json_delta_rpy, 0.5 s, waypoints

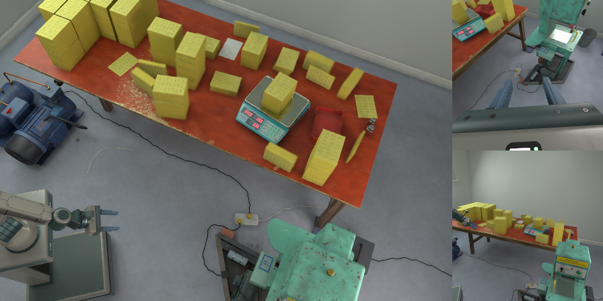R 535 -99 455, 77 -1 -63, -1 -100 0, 56. Base. Camera 844 -612 1940, 13 44 -89, 97 -22 3

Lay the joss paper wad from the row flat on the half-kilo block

{"arm": {"position": {"x": 0.1, "y": 0.1, "z": -0.1}}, "base": {"forward": 38.9, "left": 1.2, "turn_left": 4.0}}
